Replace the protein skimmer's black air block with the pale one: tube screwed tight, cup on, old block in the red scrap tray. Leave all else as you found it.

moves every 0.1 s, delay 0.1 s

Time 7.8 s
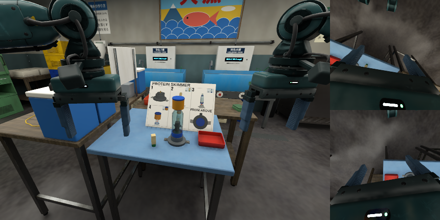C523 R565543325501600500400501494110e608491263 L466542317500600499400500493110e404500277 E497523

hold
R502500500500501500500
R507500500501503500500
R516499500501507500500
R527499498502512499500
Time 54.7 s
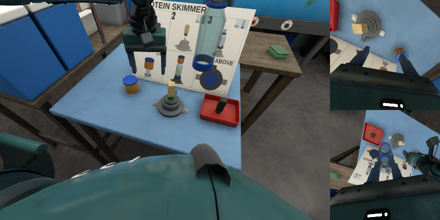C551 R529521343500600500406500466029e572495289 L487571350500600499400500507088e419510318 E514551

R457508489500479500500 L457512526500511500500e479512493
R469506492500484501500 L468517520500508500500
R482504496500491501500 L482522511501505501500
R493502499 L492523505501502501500
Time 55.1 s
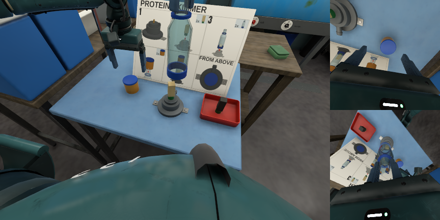C551 R511524339500600500420500440029e562496291 L470576360500600499402501522098e410515316 E514551

L498518501
L500510500500500500500
hold
hold
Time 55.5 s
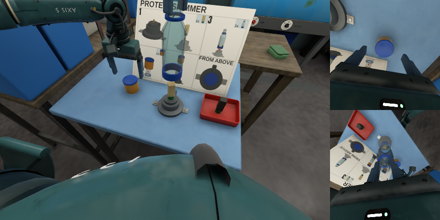C551 R509525338500600500422500437029e561496291 L467583361500600499403500524098e409519316 E514551

hold
R500507500
R500516500
R500528500
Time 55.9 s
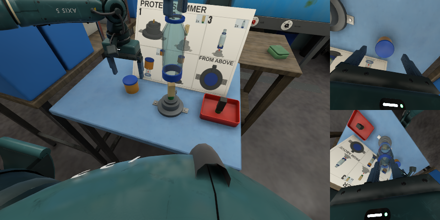C551 R509527338500600500422500437029e561496291 L467583361500600499403500524098e409519316 E514551

R500536500
R500540500
R500538501e511514506
R500530500
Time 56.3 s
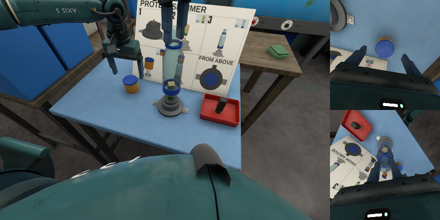C551 R509542338500600500422500437029e567503294 L468583361500600499403500524098e409519316 E514551

R500520500
R500513500
R500509500
R500505500
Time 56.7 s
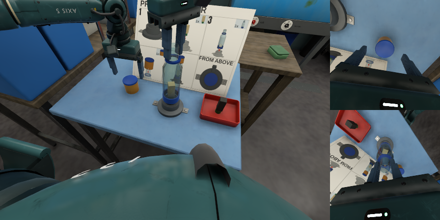C551 R509550338500600500422500437029e569507296 L468584361500600499403500524098e409519316 E514551

hold
hold
R501502500500523500500
R501502500500546500500
R501502500500557500500
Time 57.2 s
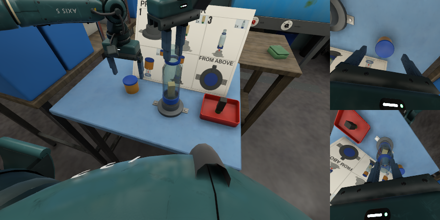C551 R509551338500600500411500455029e570506295 L468584361500600499403500524098e409519316 E514551

R501502500499558500500e498491496
R501502500499558500500
R501502500500559500500
R501502500500558500500
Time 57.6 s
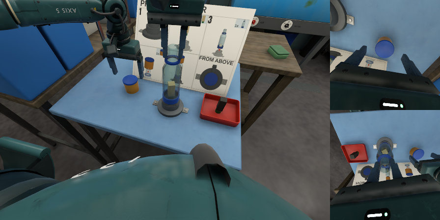C551 R509551338500600500403500525029e569503294 L468583361500600499403500524098e409519316 E514551

R501502500500559500500
R500502500500558500500e497489495
R500502500500559500500
R500502500500559500500
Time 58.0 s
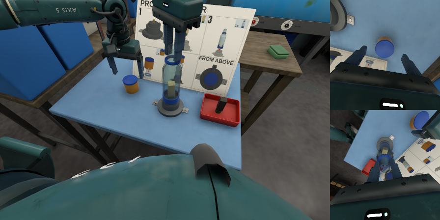C551 R509551338500600500452500588029e568499292 L468583361500600499403500524098e409519316 E514551

R500502500500558500500
R500503500500558500500e494488493
R500503500500558500500
R500503500500558500500
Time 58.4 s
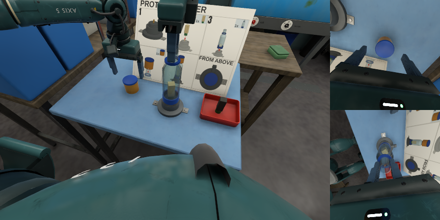C551 R509551338500600500543500590029e566493289 L468583361500600499403500524098e409519316 E514551

R500503500500557500500
R500503500500558500500
R500503500500558500500e490488492
R500503500500558500500
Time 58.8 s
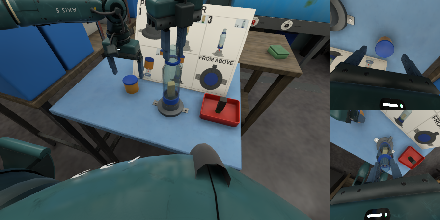C551 R509551338500600500592500539029e564490287 L468583361500600499403500524098e409519316 E514551

R500503500500558500500
R500503500499557500500
R500504500499558500500
R500504500499558499500e491494496
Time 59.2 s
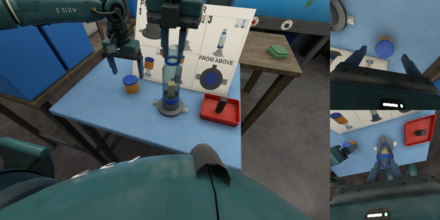C551 R509551338500600500591500459029e560486284 L468583361500600499403500524098e409519316 E514551

R500504500500558499500e495497498
R500504500500558499500e498500500
R500504500499558499500e499501500
R500504500499558500500e494498497
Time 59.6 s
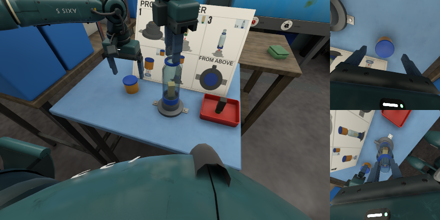C551 R509551338500600500531500405029e558484282 L468584361500600499403500524098e409519316 E514551

R500504500499554500500e490495494
R500504500499535499500e492497496
hold
hold
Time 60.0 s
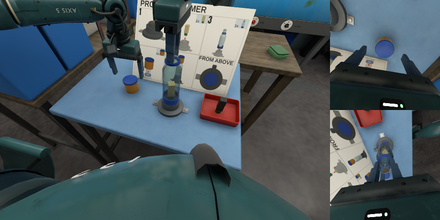C551 R509551339500600500462500407029e555483281 L468583361500600499403500524098e409519316 E514551

hold
R500500501500500500500
hold
hold
hold
R500500500
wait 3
R500500500500500500511
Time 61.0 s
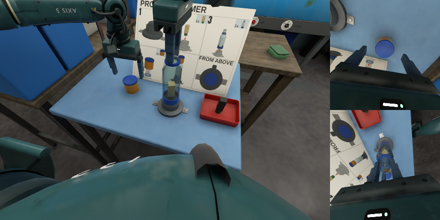C551 R509551338500600500460500408029e555482280 L468583361500600499403500524098e409519316 E514551

hold
hold
hold
R500500500500495500500
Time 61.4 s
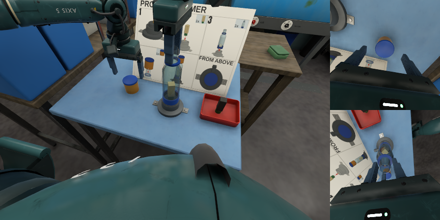C551 R509551338500600500460500408040e555482280 L468583361500600499403500524098e409519316 E514551

R500501500499476500500
R500502500499457500500
R500501500500447500500
R500499500500445500500
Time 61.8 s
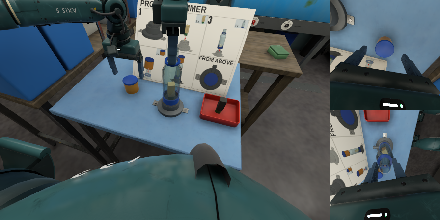C551 R509552338500600500500500400040e557484282 L468583361500600499403500524098e409519316 E514551

R500499500500445500500
R501500500500445500500
R500500500500445500500
R500500500500446500500
